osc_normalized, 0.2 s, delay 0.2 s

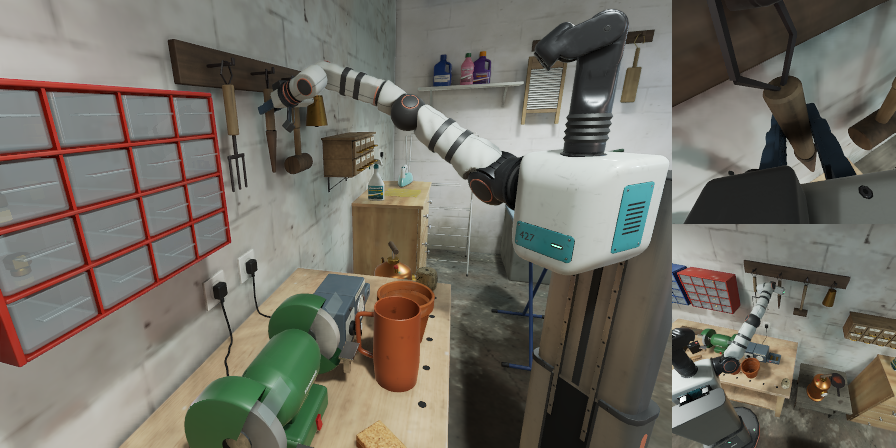R 480 -682 635, 45 -84 -29, -88 -48 2, 26. Camera 688 414 612, -35 -89 -30, -93 37 -4

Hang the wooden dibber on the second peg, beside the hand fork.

[0.000, 0.000, 0.000, 0.000, 0.000, 0.000, 1.00]
